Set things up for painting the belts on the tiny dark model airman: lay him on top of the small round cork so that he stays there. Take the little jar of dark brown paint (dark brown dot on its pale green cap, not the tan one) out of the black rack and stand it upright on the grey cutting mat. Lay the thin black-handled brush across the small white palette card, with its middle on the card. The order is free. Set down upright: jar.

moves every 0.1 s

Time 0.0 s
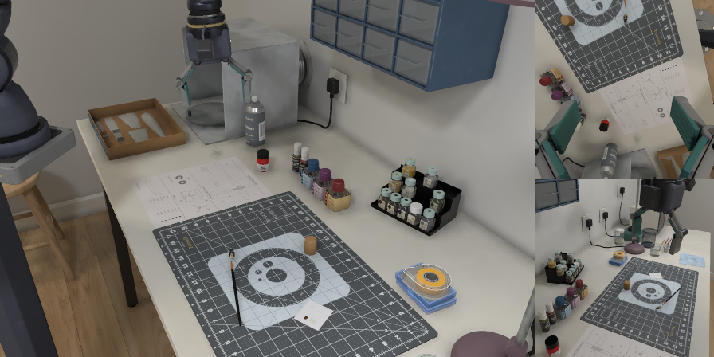C531 R471587458507600494401507492096e410484446

hold
R501504497499500498500
R502511492497499495500
R503522483495499492500
R505531475493499488500
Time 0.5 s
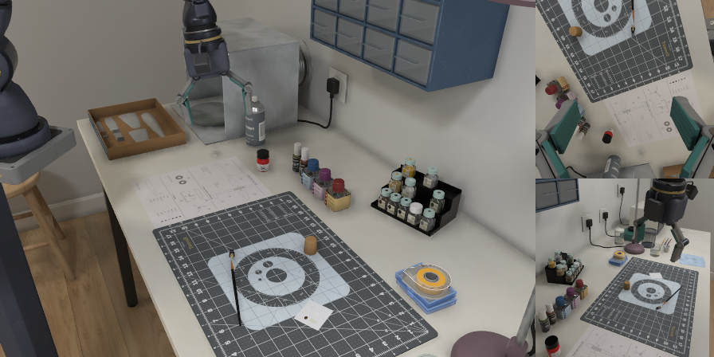C531 R472594453517598488402515490096e411485447

R506537471491499487500
R506541468490499490460
R505542467490499494460
R504541466489499497460
R505540464488500501460
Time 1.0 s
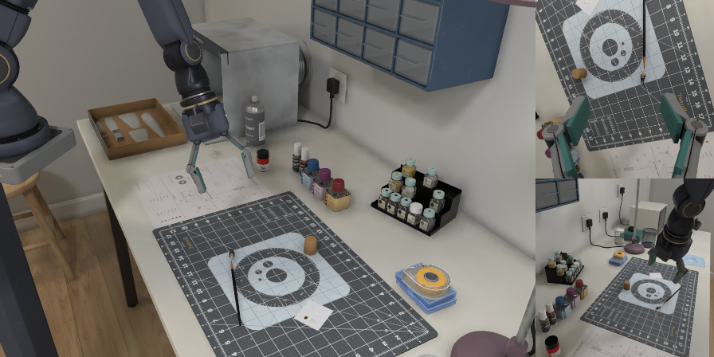C531 R475617435529591471405525484074e425496464

R505539463488501506460
R505538464489502510460
R504535467490502513466
R503528474492502512500
R502518482495502509500
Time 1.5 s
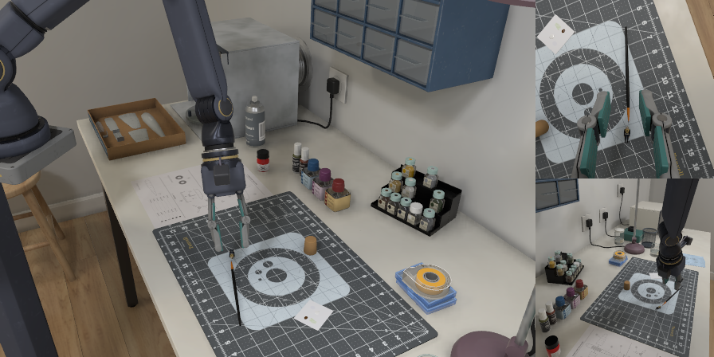C531 R477635418510588454401503484028e446516464

R501510490497501505500
hold
hold
hold
R500501499
R501507496
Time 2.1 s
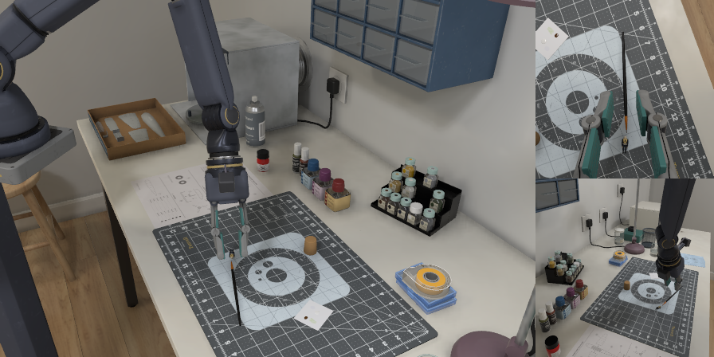C531 R477637416507588453401500485026e449519462

R502514493
R502520489
R501523488
R501520490
R501513493
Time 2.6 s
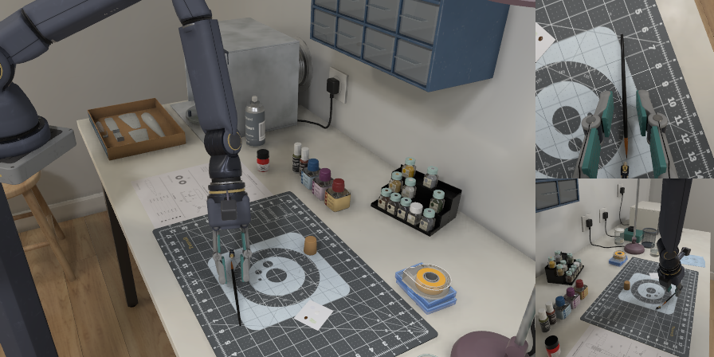C531 R478647411507588453401500485026e454529462

R501508495
R501506497
hold
R500501500
R500500500500500500474
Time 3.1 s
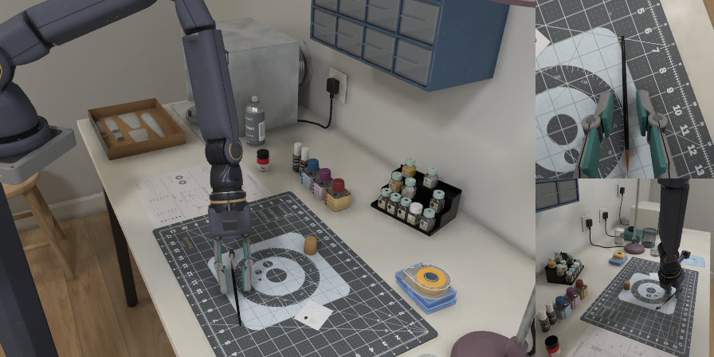C531 R479650410507588453401500485026e455532462

hold
hold
hold
hold
hold
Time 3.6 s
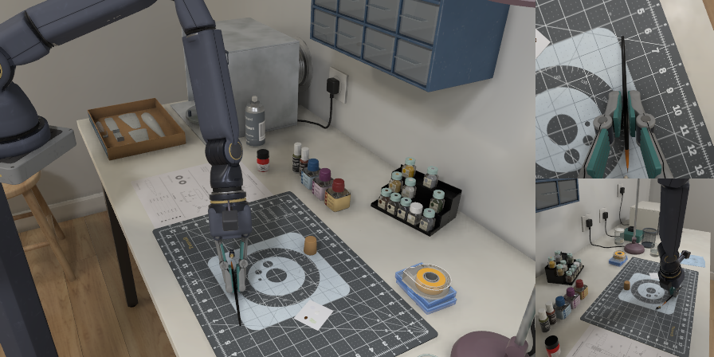C531 R479650410507588453401500485005e455532462

hold
hold
hold
hold
R500499500
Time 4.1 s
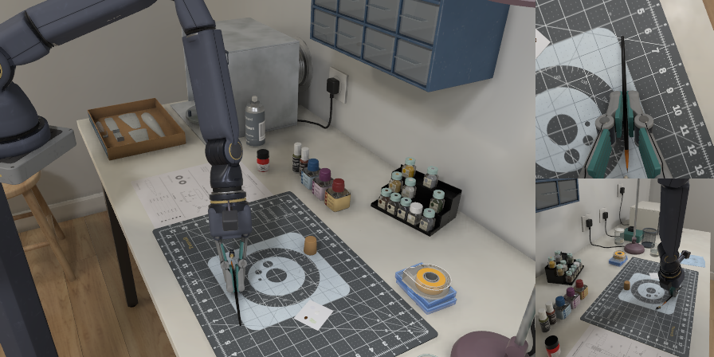C531 R479650410507588453401500485004e455532462

R500495500
R500490500
R500483500
R499479500
R500480500
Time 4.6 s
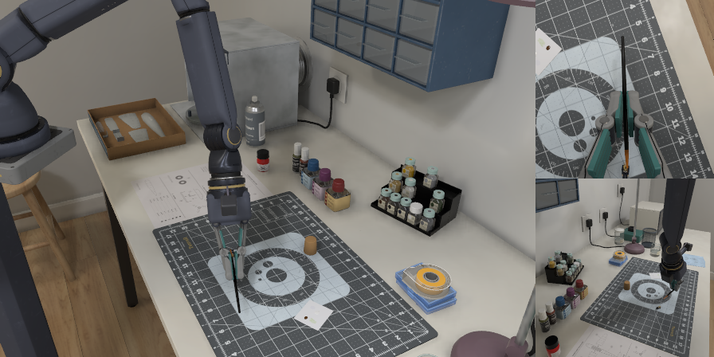C531 R479642410508588453401500485004e453525460

R500485500
R500492499
hold
R500500500
hold
R501500500
R508499497500499500500
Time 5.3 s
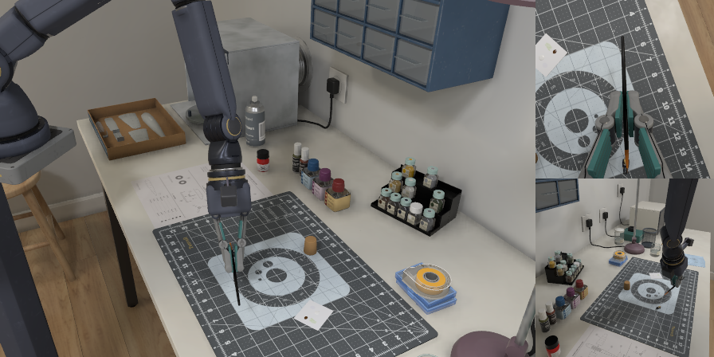C531 R479639410507588453401500485004e451521458

R517498493500498500500
R528497487500497500500
R538498483501495500500e508506471
R543501480501494500500e510512469
R545504480500495499500e511517469
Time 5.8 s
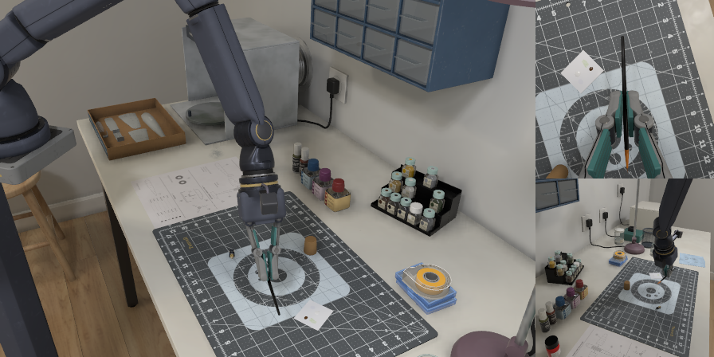C531 R496638402510588454402499478004e455524444

R544509481499495499500e511523472
R540514482500495499500e511528477
R525520489500497499500e510528487
R510523496e508523497
R502519500
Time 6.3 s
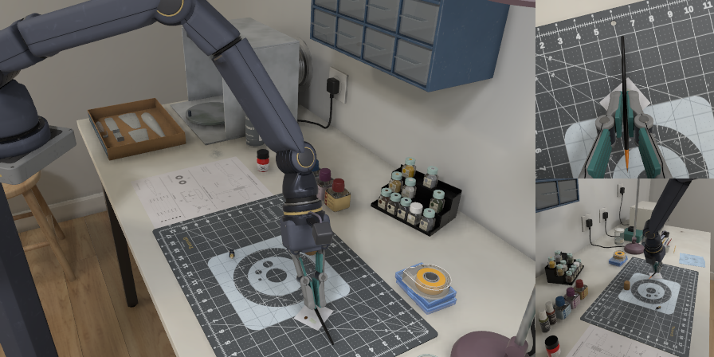C531 R512647395513588454404500473004e461537434

R500512501500499500514
R500506501
hold
hold
hold
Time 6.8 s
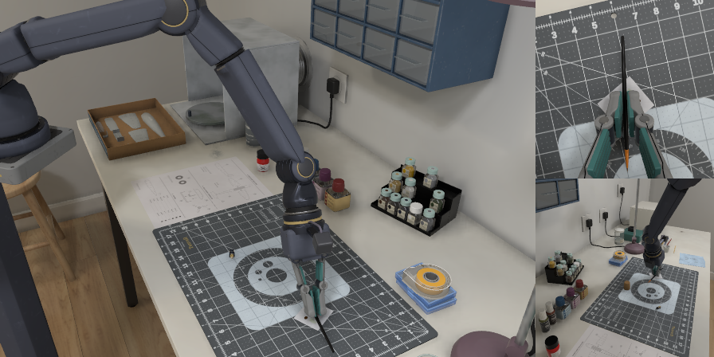C531 R512650395513588454404500472008e461540434

hold
hold
hold
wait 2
R499491501
R498480504
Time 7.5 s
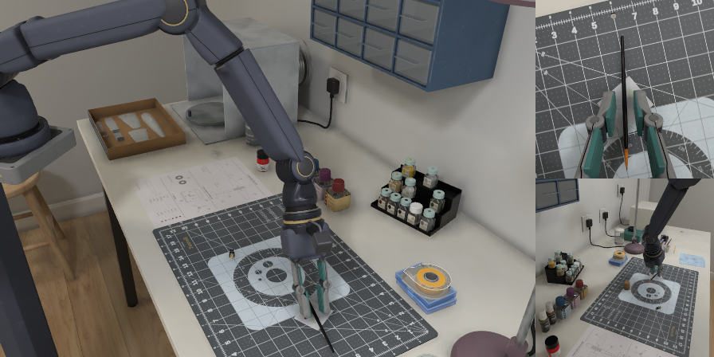C531 R512648396513588454404500472020e461539434

R493473512500501500500
R486472520500502500500
R477478529500504500500
R469486537501506500500
R466492541501506500500
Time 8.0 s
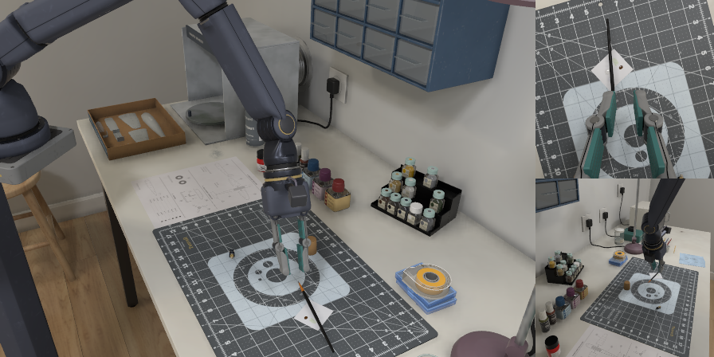C531 R502636408512588455403501477020e455524445

R466495541500506501508
R466499542500506501500
R466501542500507501500
R467504540500506501500
R469506537500505501500
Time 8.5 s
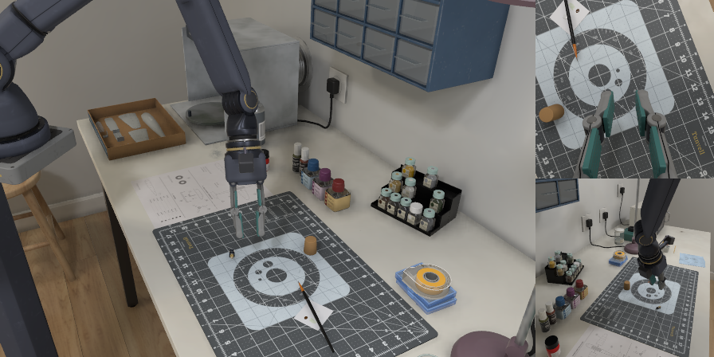C531 R483635431506588453401501488028e447518463

R476505529500504501500
R484503519500503500500
R492502510501502500500
hold
hold
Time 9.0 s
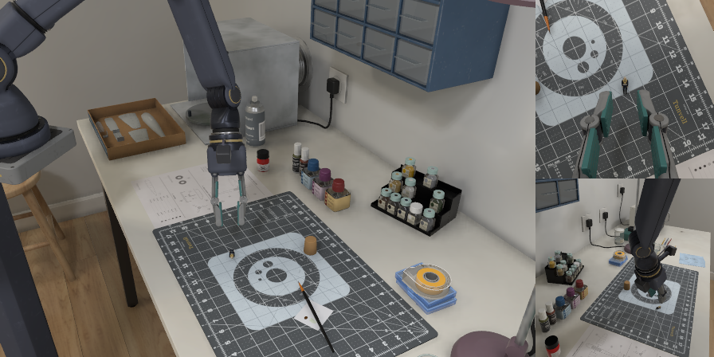C531 R475637440504588454400500493028e444518470

hold
R500507496
R500515492
R501521489
R501524488
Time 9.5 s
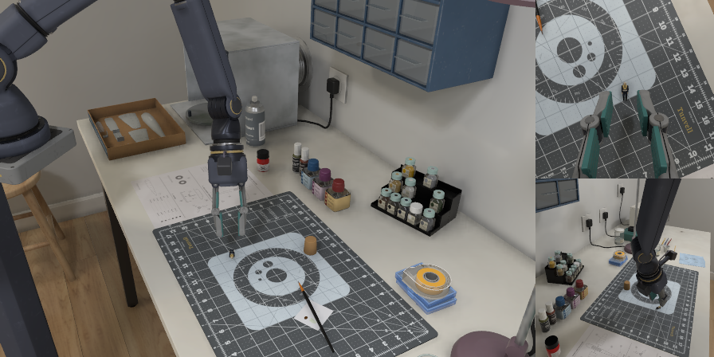C531 R476643437504589454400500493028e447522470

R500520489
R500513493
R500508496
R501506497
R501504498
